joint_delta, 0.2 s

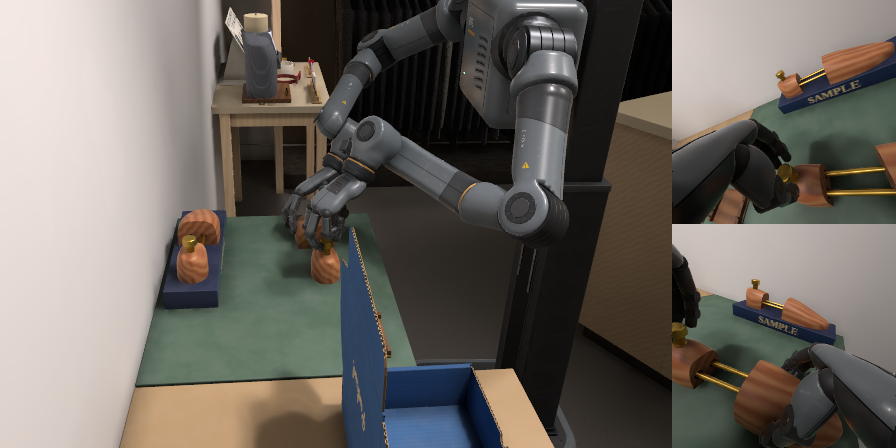R joints 49 45 -76 104 -155 43 -90, 464 42 29, -6 42 -91, 99 14 -1, 76, tips 17 1 124, 28 93 125, 6 94 125, -17 92 121. L joints 4 46 -45 129 -3 -96 90, 439 209 87, -1 0 -100, -81 -58 0, 29, tips 17 -24 124, 26 -70 124, 6 -70 124, -13 -40 67. Torso joints 714. Base. Camera 475 1337 703, -4 -89 -46, -100 4 2

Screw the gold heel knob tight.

R500499500499499500500485t503535497i501480500m500490499r498496500 L497505502502502506497491t500494500i500504500m500504500r500500499 B500500500
